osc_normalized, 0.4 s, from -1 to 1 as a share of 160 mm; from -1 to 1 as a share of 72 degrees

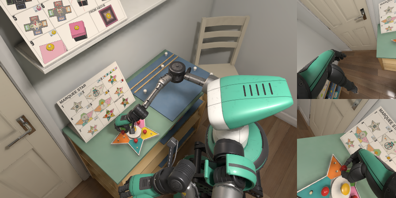R 587 -10 92, 0 0 -100, 100 -1 0, 8, tips 15 31 124, 15 63 125, 7 45 63, -10 43 56, -22 41 51. L 382 371 427, 0 0 -100, -99 -16 0, 96, tips 15 12 123, 21 -106 124, 4 -106 125, -13 -107 122, -28 -104 102. Base. Camera 317 569 1158, 13 -61 -78, -98 -20 0

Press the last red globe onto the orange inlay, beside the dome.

[0.007, -0.012, -0.191, -0.005, -0.008, 0.000, 1.00, 0.000, 0.000, 0.000, 0.000, 0.000, 0.000, 0.000, 0.000, 0.000, 0.000, 0.000, 0.000, 0.000, 0.000, 0.000, 0.000, 0.000, 0.000, 0.000, 0.000, 0.000, -1.00, 0.000, 0.000, 0.000, 0.000, 0.000, 0.000, 0.000, 0.000, 0.000, 0.000, 0.000, 0.000, 0.000, 0.000, 0.000, 0.000, 0.000, 0.000]
